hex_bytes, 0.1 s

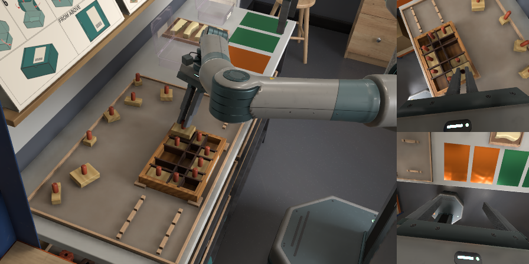R 359 692 1378, 0 100 0, 41 0 91, 128. L 27 862 1014, -26 91 -33, -79 0 62, 13. Base. Camera 953, 5 66 75, 100 -8 0

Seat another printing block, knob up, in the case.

8008008008008008000007EB7FF830800800800FFF800800800
